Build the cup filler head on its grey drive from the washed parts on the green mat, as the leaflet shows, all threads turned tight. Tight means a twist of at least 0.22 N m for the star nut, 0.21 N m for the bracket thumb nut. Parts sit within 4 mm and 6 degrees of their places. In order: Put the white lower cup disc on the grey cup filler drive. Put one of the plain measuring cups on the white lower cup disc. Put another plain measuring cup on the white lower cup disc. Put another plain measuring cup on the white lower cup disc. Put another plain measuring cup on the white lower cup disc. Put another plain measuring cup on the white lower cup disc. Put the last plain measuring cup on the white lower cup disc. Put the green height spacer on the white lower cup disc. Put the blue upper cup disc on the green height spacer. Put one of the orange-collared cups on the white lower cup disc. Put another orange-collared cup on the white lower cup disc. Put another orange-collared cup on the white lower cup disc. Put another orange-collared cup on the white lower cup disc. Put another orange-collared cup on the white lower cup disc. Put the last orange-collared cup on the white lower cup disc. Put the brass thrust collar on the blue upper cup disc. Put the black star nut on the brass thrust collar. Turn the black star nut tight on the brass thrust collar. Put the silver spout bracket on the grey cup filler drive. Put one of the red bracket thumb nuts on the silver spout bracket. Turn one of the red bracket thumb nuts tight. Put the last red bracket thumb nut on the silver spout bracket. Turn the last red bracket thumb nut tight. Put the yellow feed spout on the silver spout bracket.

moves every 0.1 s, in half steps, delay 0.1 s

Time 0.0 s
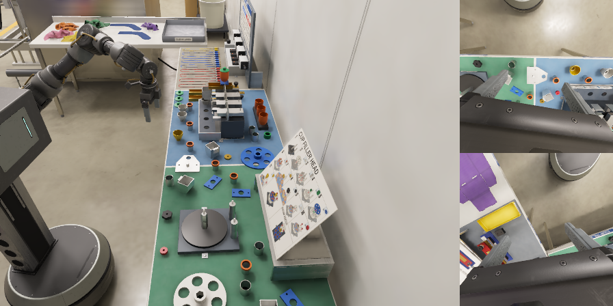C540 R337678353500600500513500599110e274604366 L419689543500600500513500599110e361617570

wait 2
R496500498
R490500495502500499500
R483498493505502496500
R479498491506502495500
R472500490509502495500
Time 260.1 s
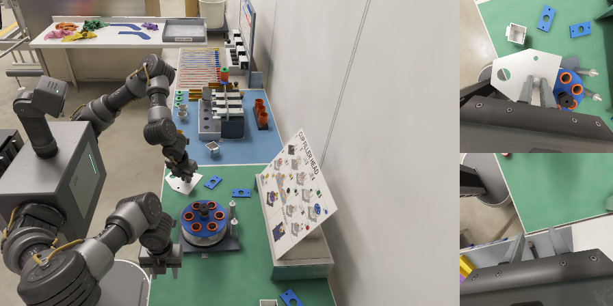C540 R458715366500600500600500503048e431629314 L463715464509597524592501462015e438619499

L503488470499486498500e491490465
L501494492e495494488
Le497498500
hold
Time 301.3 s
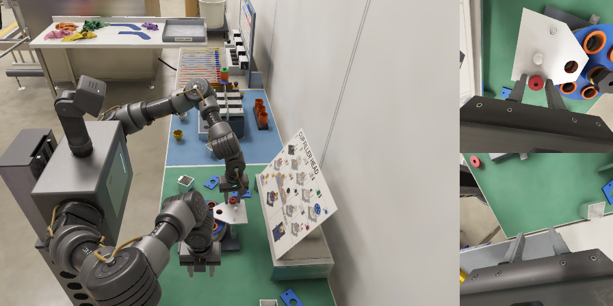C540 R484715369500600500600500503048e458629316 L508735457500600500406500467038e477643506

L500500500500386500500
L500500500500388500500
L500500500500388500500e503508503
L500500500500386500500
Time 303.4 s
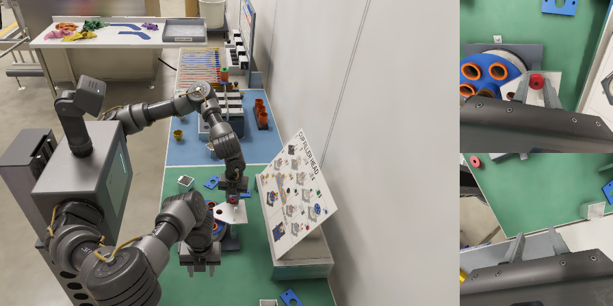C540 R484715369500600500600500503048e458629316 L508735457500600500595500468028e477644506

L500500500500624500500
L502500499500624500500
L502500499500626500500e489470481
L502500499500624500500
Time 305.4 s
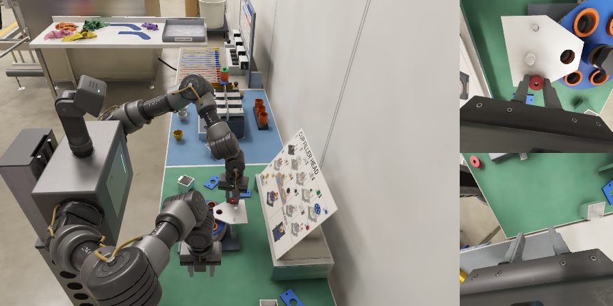C540 R484715369500600500600500503048e458629316 L508736458500600500404500527027e473634501

L499498498500554500500
L499498498498542501500
L500500500500496500500
hold
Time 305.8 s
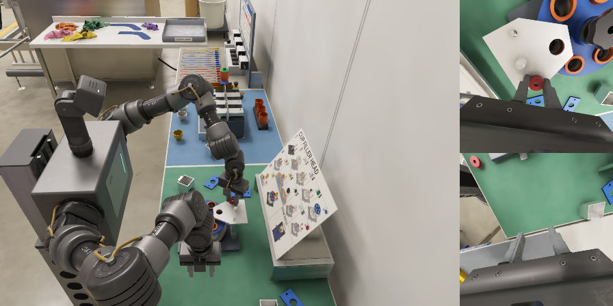C540 R484715369500600500600500503048e458629316 L508736457500600500416500555027e473634501

hold
hold
hold
L500498500500506500500
L500498503500512500500
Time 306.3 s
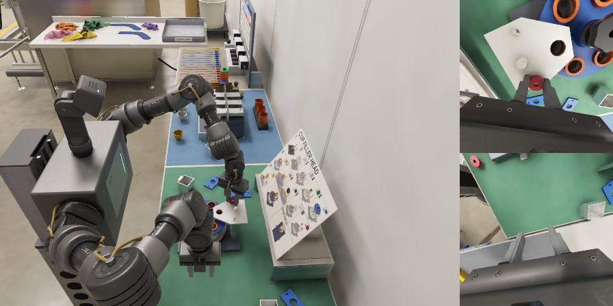C540 R484715369500600500600500503048e458629316 L508736457500600500412500548027e473634501

L500498503500512500500
hold
hold
L498498501500504500510
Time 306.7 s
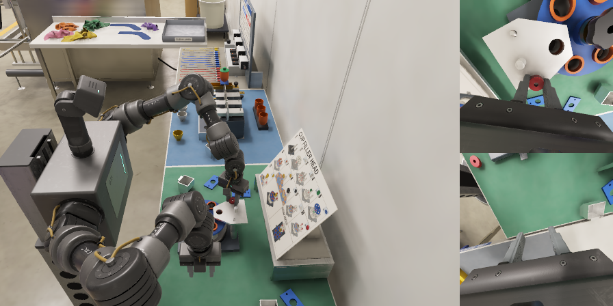C540 R484715369500600500600500503048e458629316 L508736457500600500415500552027e473634501

hold
hold
hold
hold
hold
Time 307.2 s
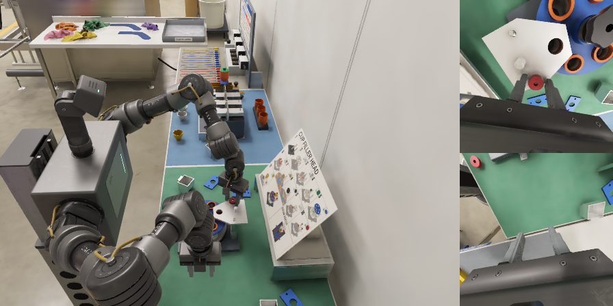C540 R484715369500600500600500503048e458629316 L508735458500600500415500553037e473634501

L501476502
L501454510500498500500
L496440541500490500500
L492446576500480500500
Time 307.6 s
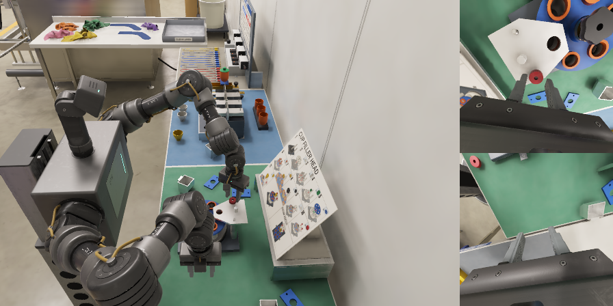C540 R484715369500600500600500503048e458629316 L508730459500600500415500553037e471631502

L493458604500474500500e477480599
L492472616500472500500e478492606
L491480621500470500500e473496606
L490480620500470500500e470504606
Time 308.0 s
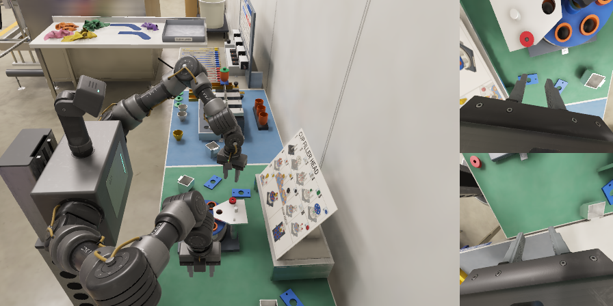C540 R484715369500600500600500503048e458629316 L506721483501600500406501534037e465626525

L489480618501470502500e467508600
L492480619501470502500e466514595
L492482619500470500500e463516588
L492482613500472500500e461512577
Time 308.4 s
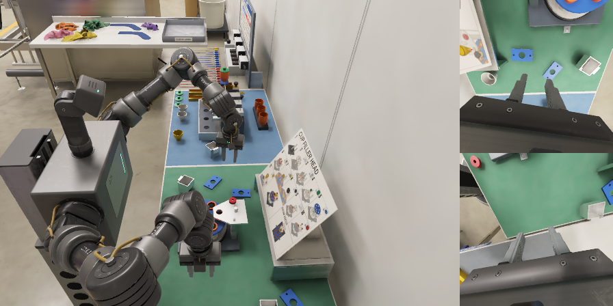C540 R484715369500600500600500503048e458629315 L504717507500600499401500513037e458628545

L492486589501478502500
L496488559503484500500
L498494528
hold
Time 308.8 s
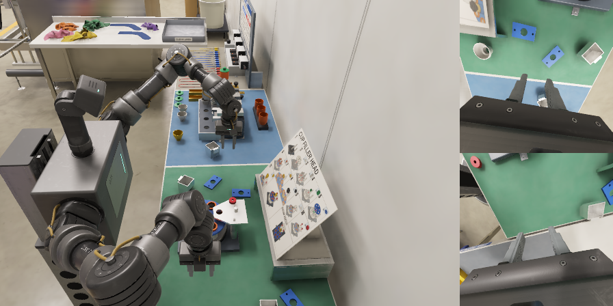C540 R484715369500600500600500503048e458629316 L503715520500600500400500502037e453629552

L500500500500500500500
hold
hold
B496500504
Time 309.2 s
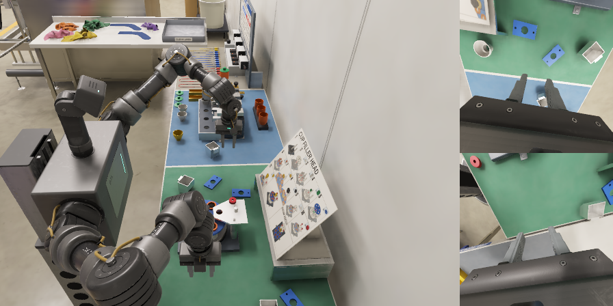C540 R484715369500600500600500503048e458629316 L503715521500600500400500501037e452629553

B483500517
B467499533
R490494504 L488494505 B456498546
B453498549
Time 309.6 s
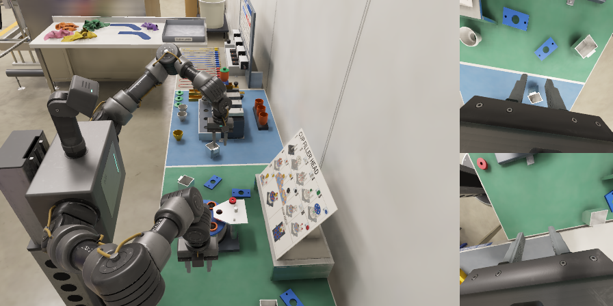C540 R478716377499600500599501511048e456630322 L484715530500600500400500493037e430629558

L491496502 B459498542
B471499529
B488500510
R512506495 L515506495
